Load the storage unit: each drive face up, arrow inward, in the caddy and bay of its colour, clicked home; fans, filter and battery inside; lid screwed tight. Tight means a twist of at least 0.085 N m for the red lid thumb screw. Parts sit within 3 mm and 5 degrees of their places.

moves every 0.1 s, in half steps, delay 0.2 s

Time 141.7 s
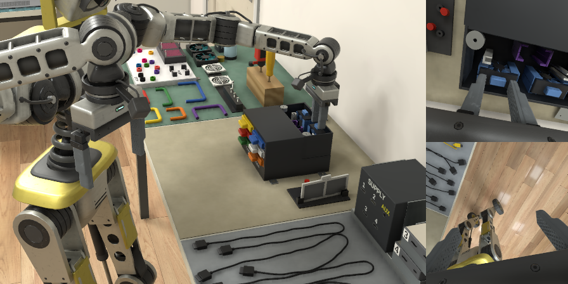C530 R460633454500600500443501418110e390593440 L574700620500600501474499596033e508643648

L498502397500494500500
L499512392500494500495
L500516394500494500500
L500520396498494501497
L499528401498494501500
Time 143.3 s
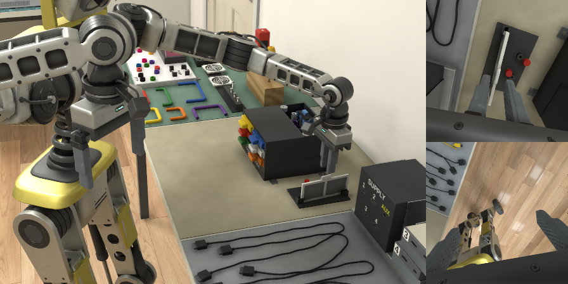C530 R460633454500600500443501418110e390593440 L574710575500600500465500594022e518648619

L499528502
L500520500
L502512499
L500506500499500498500
hold
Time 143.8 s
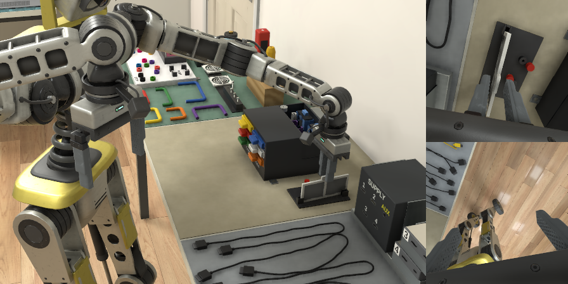C530 R460633454500600500443501418110e390593440 L574717575500600500465500594022e517651617

hold
L500500500500500500494
hold
L500500500500500500494
hold
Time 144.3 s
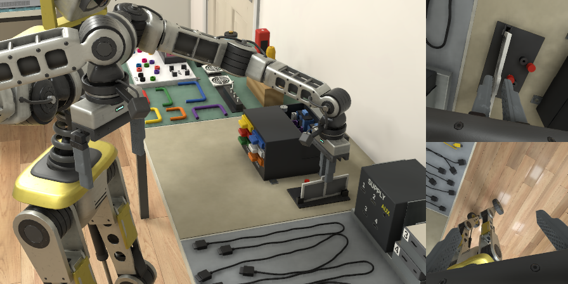C530 R460633454500600500443501418110e390593440 L574717575501600500465500594016e517651618

L500500500500500500497
hold
L500500500500500500497
hold
hold
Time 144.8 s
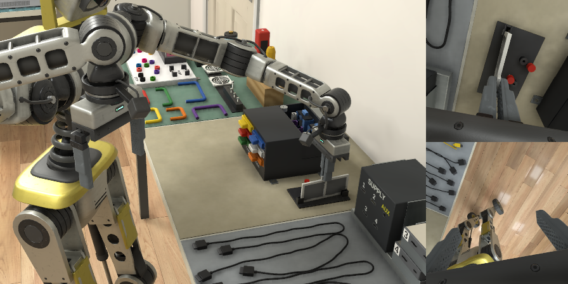C530 R460633454500600500443501418110e390593440 L574717575501600500465500594004e517651618

L500500500500500500504
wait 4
L500480500
L501456502
L499432511500510500500
L496416524501522502500
L493412541499538502500
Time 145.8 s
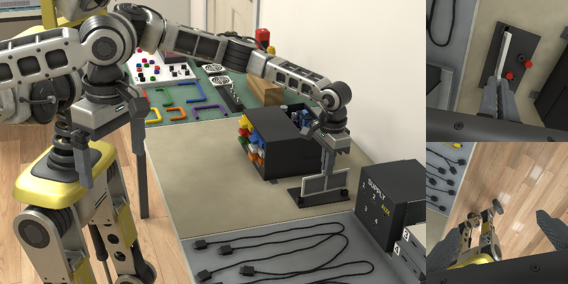C530 R460633454500600500443501418110e390593440 L574711575501600500466500594004e517650619

L490416555498550501500
L491420563500558500500
L491420563500560500500
L489422565500560500500
L488430570500564500500
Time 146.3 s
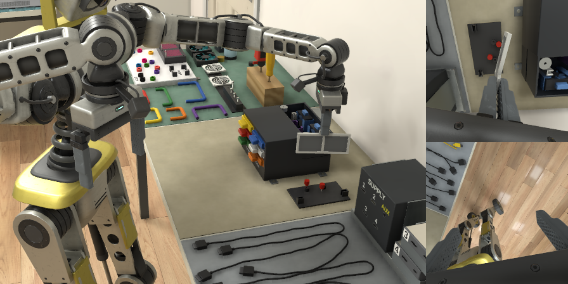C530 R460633454500600500443501418110e390593440 L572688589501600499509501600004e516640633

L488450578501570502500
L487472587501574502500
L486498591500578500500
L486518591500578500500
L485534589500574500500
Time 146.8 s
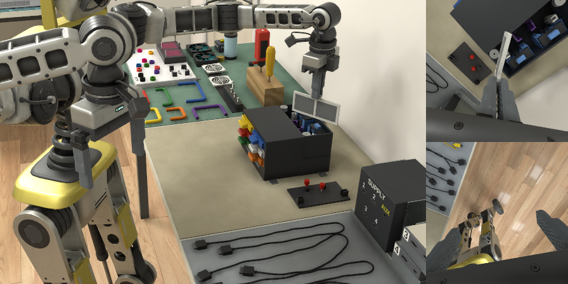C530 R460633454500600500443501418110e390593440 L569674610500600499567501575004e511633648

L487540580500566500500
L490544553500544500500
L496542524500522500500
L500526506
hold
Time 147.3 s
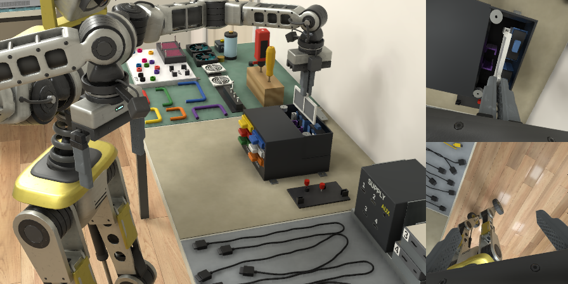C530 R460633455500600500443501418110e390593440 L565684629500600499596501528004e501634660

hold
hold
L501514498502500499500
L501528498
L501528498
L500522500499500498500
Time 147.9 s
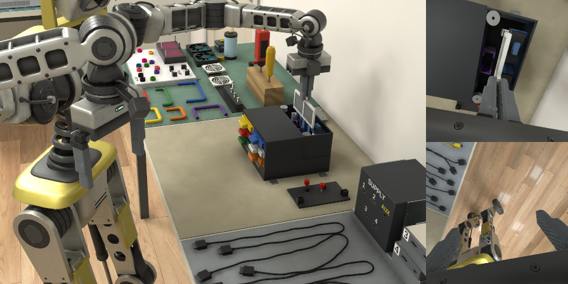C530 R460633454500600500443501418110e390593440 L565687629500600500596500527004e500635660

L500526500
L500534500
L501554496
L502570491
L501566489501500502504
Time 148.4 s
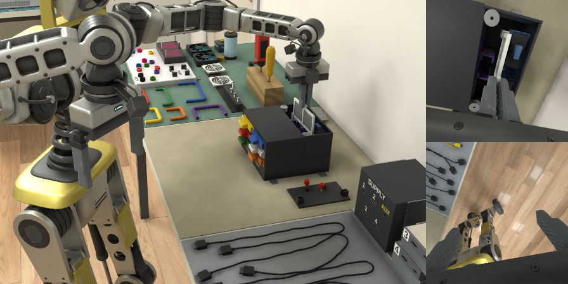C530 R459633455501600500443501418110e390593440 L565694631501600500596499527005e500638661

L502556493
L501526496
L501524496
hold
hold
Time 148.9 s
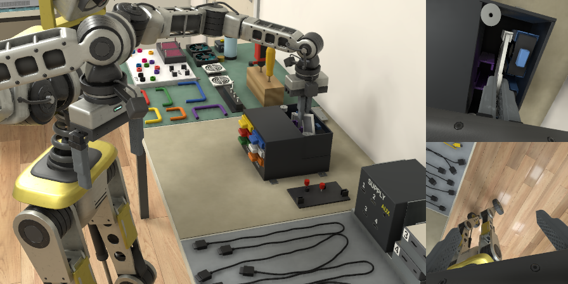C530 R459633454501600500443501418110e390593440 L565702630501600500596499527005e500640660

hold
hold
L501508496
L501494496
L501480496
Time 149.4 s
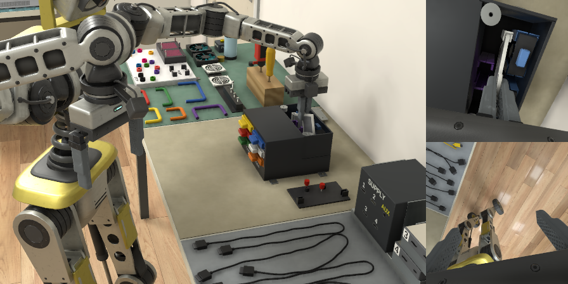C530 R459633454501600500443501418110e390593440 L565702630501600500596499527005e500640659

L499464498
L500460500
L501462502
L500464500
L500464500
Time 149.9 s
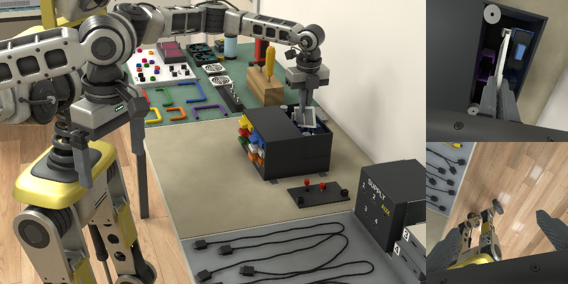C530 R460633454500600500443500418110e390593440 L565695629500600500596500527005e500638660

L500466500
L500470500
L500482500
hold
hold
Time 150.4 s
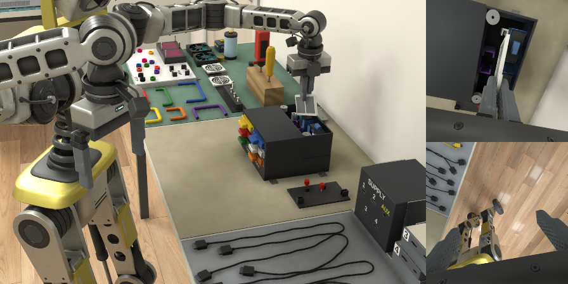C530 R460633454500600500443500418110e390593440 L566686629500600500596500527005e500635660

hold
hold
hold
L500502500
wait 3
L499502498509500502500
L499504498518500503500
L501508498527502507500
L501510498536500511500
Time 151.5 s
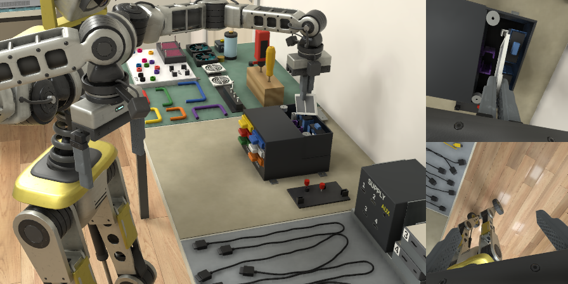C530 R460633454500600500443501418110e390593440 L565686629500600502596500527005e501635660

L501510498541500512500
L501508498538500510500
L502506499531500508500
L500506500522500506500
L500504500511500503500
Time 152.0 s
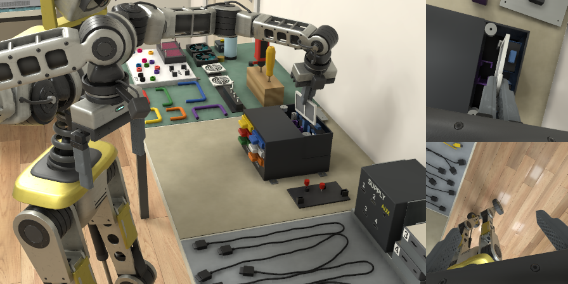C530 R460633454500600500443500418110e390593440 L566688628491594533596500527005e509636649

hold
hold
L499514498
L499528498
L500530500
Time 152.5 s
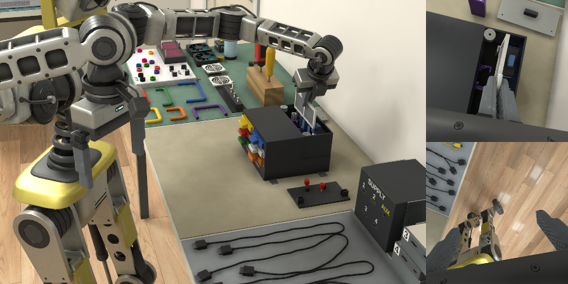C530 R460633454500600500443500418110e390593440 L566689628488590543596500527005e512637644

L500524500
L500524500
L499534498
L499554498
L501562498
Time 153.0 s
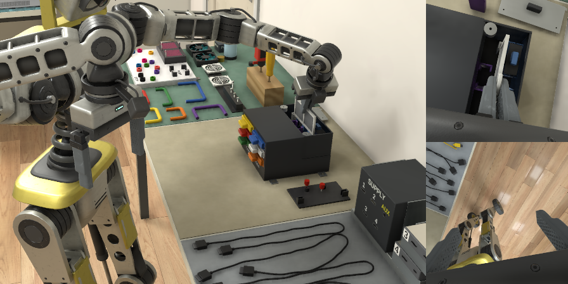C530 R460633454500600500443501418110e390593440 L566695628489590542596500527005e512639644

L502554493
L502542491
L500538494
L501532496496502501500
L499526498
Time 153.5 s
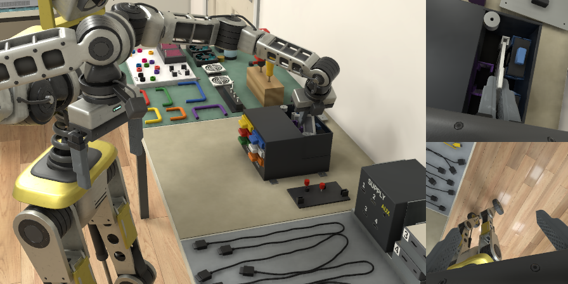C530 R459633454501600501443501418110e390593440 L566704629488589543596499527005e512643642

hold
L499524498
L499512498
L499500498
L499484498
L499468498
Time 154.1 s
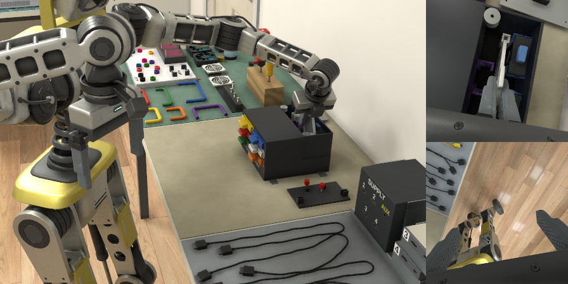C530 R459633454501600500443501418110e390593440 L566705628489589543596499527005e512643642

L500460500
L500462500
L500464500
L500464500
L500466500
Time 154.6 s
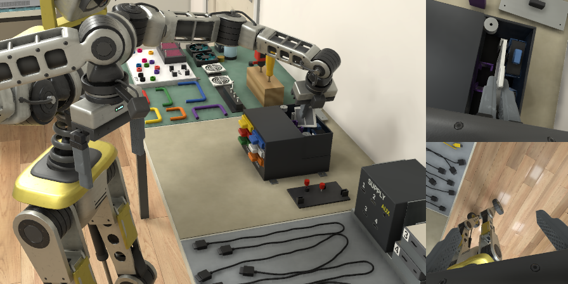C530 R460633454500600500443500418110e390593440 L566698628489590542596500526005e512640644

L500470500
L500482500
hold
hold
hold
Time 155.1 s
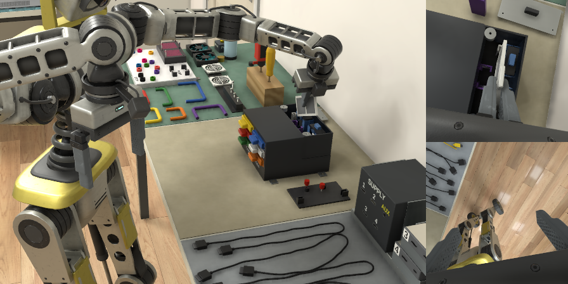C530 R460633454500600500443500418110e390593440 L566689628488590542596500526005e512637645

L496482501499500498507
L488466501498500499500e493474519
L466472505494500500500e483470536
L446490509494498500500
L440498508493498498500
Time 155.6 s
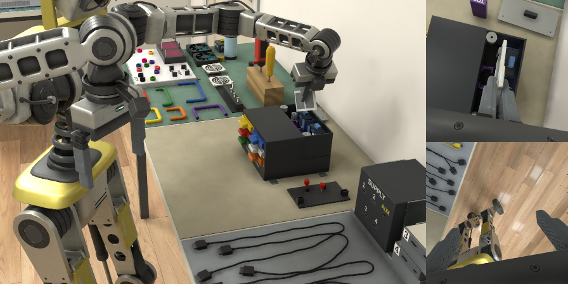C530 R460633454500600500443501418110e390593440 L564685628489591541597500526005e511634647

L442500508494500500500
L458508505
L476516503496500501500
L492518494491498498500
L502514485486498496500
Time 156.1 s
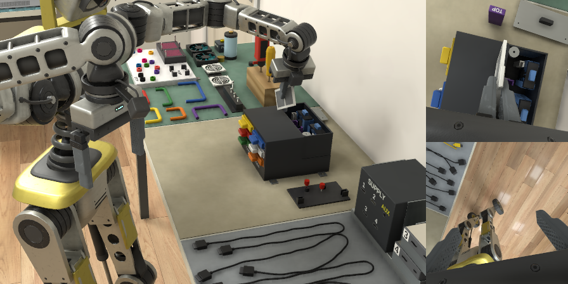C530 R460633454500600500443501418110e390593440 L550685630490593536596500527005e502633659

L507516479482500495500
L508518477480502495500
L507518479479500493500
L507520481479500493500
L507520481478500494500
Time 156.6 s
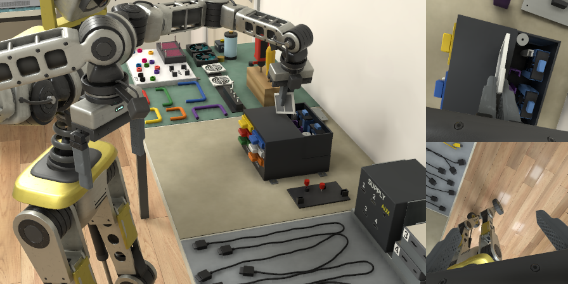C530 R460633454500600500443501418110e390593440 L550689626494597524596500527005e500633661

L507520481478500496500
L505522482478500496500
L505522482480500495500
L504522484486500496500
L503522487
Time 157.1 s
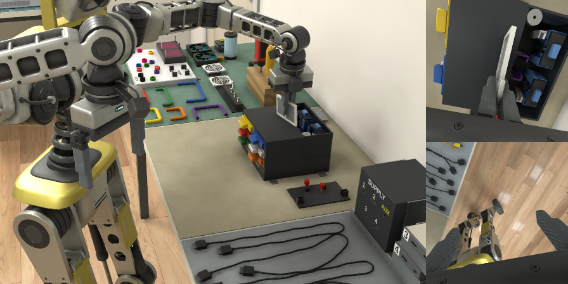C530 R460633454500600500443501418110e390593440 L552693621498600505596500527005e497635663

L502516493
hold
hold
L500504500
L500504500498500501492
L502506499
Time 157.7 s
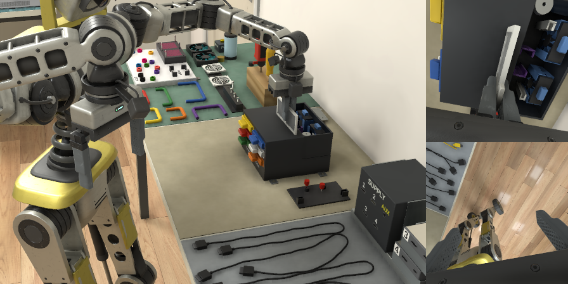C530 R460633454500600500443501418110e390593440 L553696618500600501596500527005e497636664

L502508499498500499510
L501508498498502499508
L500502500
L501488502500500500500
L499476504
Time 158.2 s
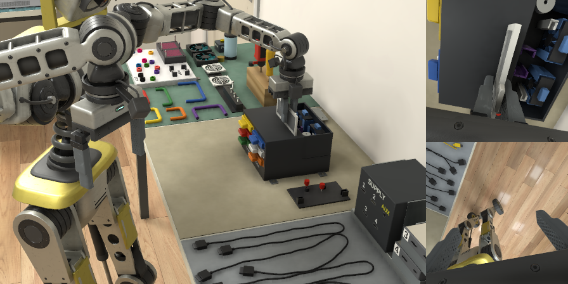C530 R460633454500600500443500418110e390593440 L553698618500600500596500527013e497636663

L499468504
L499466504
L498468507500498500500
L498474507
L499484502
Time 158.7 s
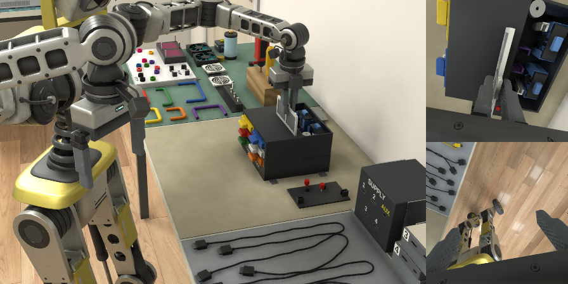C530 R460633454500600500443500418110e390593440 L552691619500600500596500527013e496634664

L500494500
hold
L500500500500500500495
hold
L500500500500500500497
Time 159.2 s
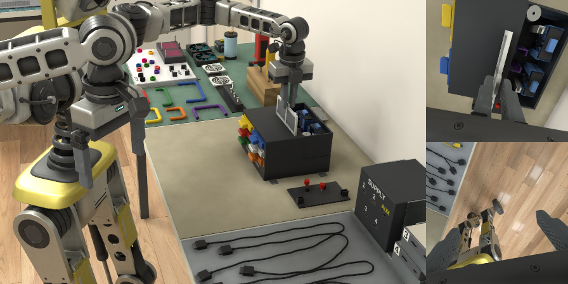C530 R460633454500600500443500418110e390593440 L552688620500600500596500528009e496633665

hold
hold
hold
L510490506
L523480514
L540486526
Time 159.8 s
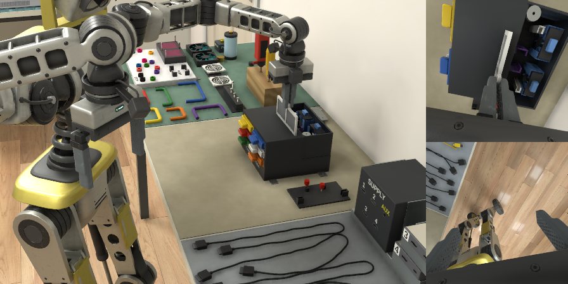C530 R460633454500600500443501418110e390593440 L553687621500600500596500528004e496633665

L551498536
L549506534
L541512528
L523522516
L508530506
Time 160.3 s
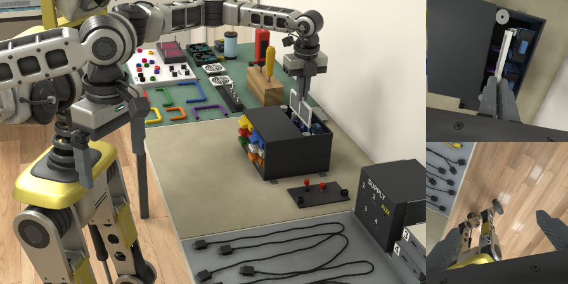C530 R460633454500600500443500418110e390593440 L564686628499600500596501528004e499633662

L500522500
hold
hold
hold
hold
hold
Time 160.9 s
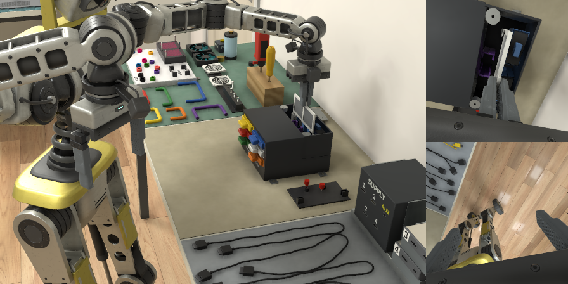C530 R460633454500600500443501418110e390593440 L565690629500600500596500528004e500635660

L500498500
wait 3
L499502498500502500500
L501504496
L501508498501502502500
L500508500
L498508501
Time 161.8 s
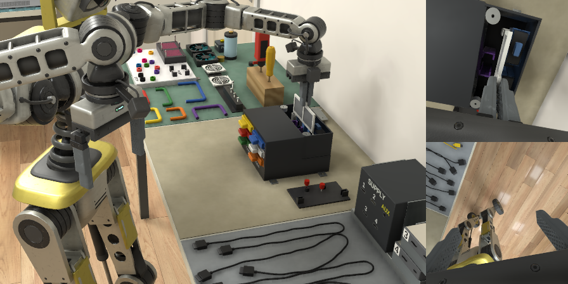C530 R460633454500600500443500418110e390593440 L566691629500600500596500527004e501635660

L500508500
hold
hold
hold
L500512500
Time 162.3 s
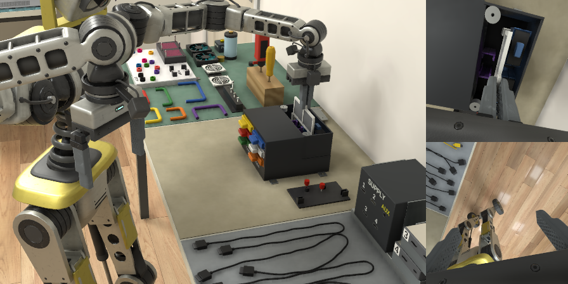C530 R460633454500600500443500418110e390593440 L566693629499600501596501527004e501636660

L500526500
L500534500499500498500
L500534500
L500534500
L500534500
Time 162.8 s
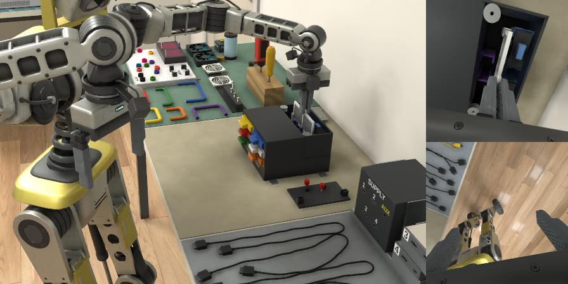C530 R460633454500600500443500418110e390593440 L566697629499600500596500527004e501637659

L500528500
L500520500
hold
hold
L500502500
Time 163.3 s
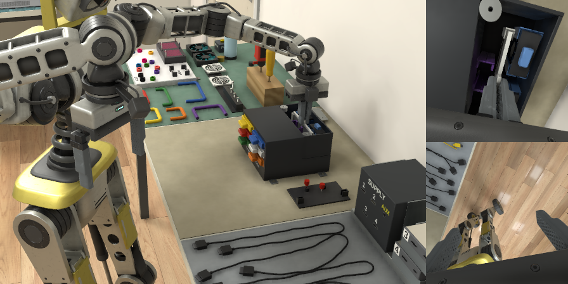C530 R460633454500600500443501418110e390593440 L566705629500600500596500527004e501640659

hold
L500502500500500500510
L500502500500500500508
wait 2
L500496500
L500480500
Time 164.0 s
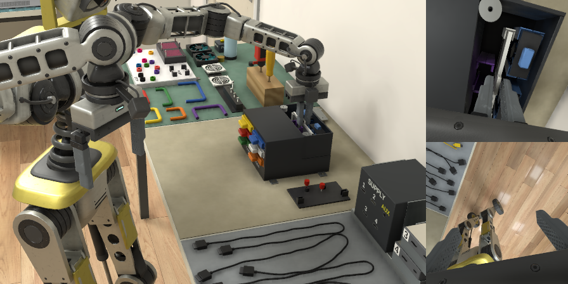C530 R460633454500600500443501418110e390593440 L566706629500600500596500527012e501640659

L497462503500500500508
L478458527
L459464553500502500510
L445480571
L438496577498502501510
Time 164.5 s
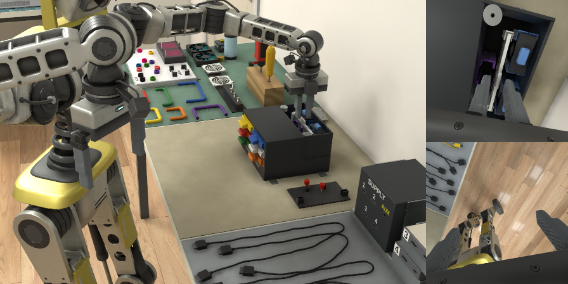C530 R460633454500600500443501418110e390593440 L564699631500600500596500527020e499637662

L437508580
L437512580500502500509
L437520580
L439526579500502500508
L444534574
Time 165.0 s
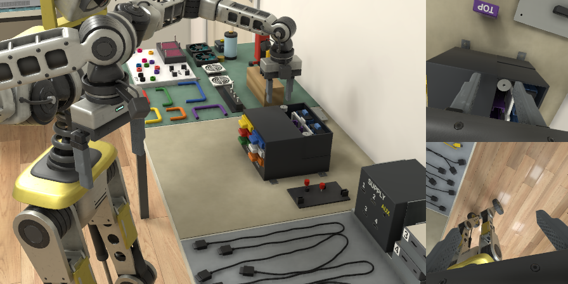C530 R460633454500600500443501418110e390593440 L547698651500600500597500525048e480630676

L450542566500502500500
L468546542
L486542518
L497526505
hold
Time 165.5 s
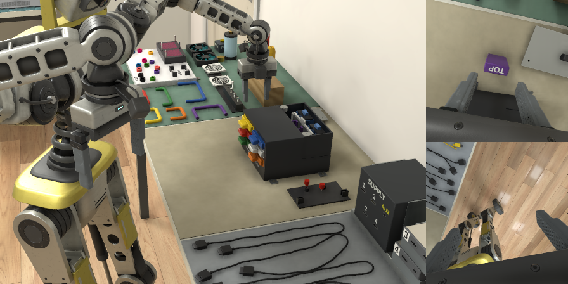C530 R460633454500600500443501418110e390593440 L534708669501600500597499523056e468624680

L500500500
hold
L500502500
L500514500
L500526500
L500530500501502502500
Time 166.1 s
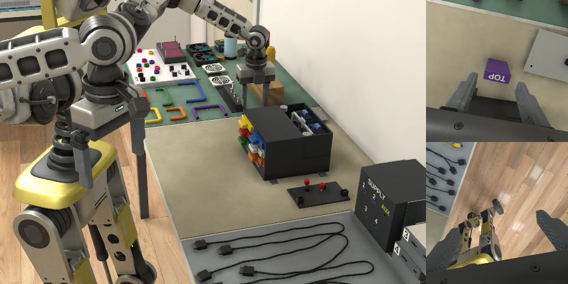C530 R460633454500600500443501418110e390593440 L533711670501600500597499523056e469624680

L500528500
L499520498500500500500
L500512500
hold
L500502500
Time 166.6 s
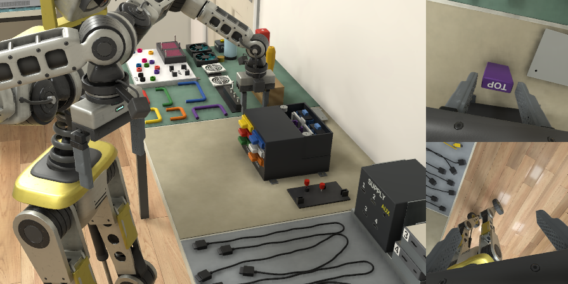C530 R460633454500600500443501418110e390593440 L533718670500600500597500523056e472627679

L500500500500500500492
hold
L500500500500500500492
L500500500500500500492
L500500500500500500492
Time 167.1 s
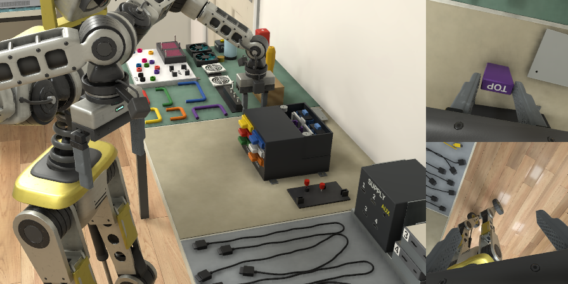C530 R460633454500600500443501418110e390593440 L533719670500600500597500523048e472627679

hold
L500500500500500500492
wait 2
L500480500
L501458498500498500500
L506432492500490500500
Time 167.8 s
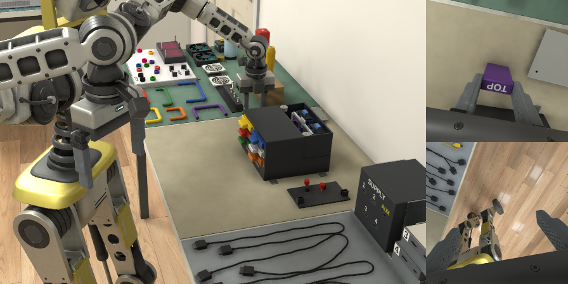C530 R460633454500600500443500418110e390593440 L533719670500600500597500523042e472627679

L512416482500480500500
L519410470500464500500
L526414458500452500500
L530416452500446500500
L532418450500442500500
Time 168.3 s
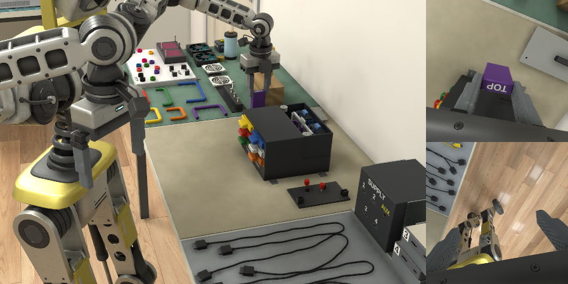C530 R460633454500600500443500418110e390593440 L536698665500600500591500542042e468623680

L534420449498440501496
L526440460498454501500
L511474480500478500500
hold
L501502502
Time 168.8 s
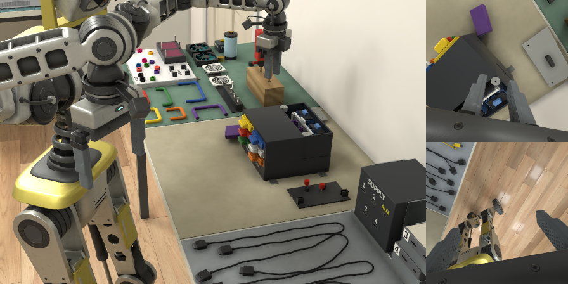C530 R460633454500600500443500418110e390593440 L544679653500600500562500579031e475626678

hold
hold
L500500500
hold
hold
